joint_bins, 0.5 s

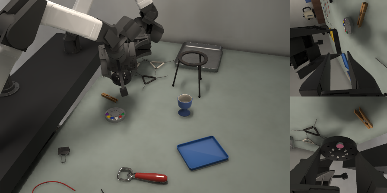R joints 55 40 84 26 59 -48, 307 161 100, -17 65 -74, -94 -34 -7, 69. L joints -23 29 125 60 23 -42, 291 239 115, 15 -93 -33, 6 34 -94, 34. Camera 647 -751 728, -22 77 -60, 97 25 -3

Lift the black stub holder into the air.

128 128 128 129 128 128 201 136 128 130 119 124 145 117
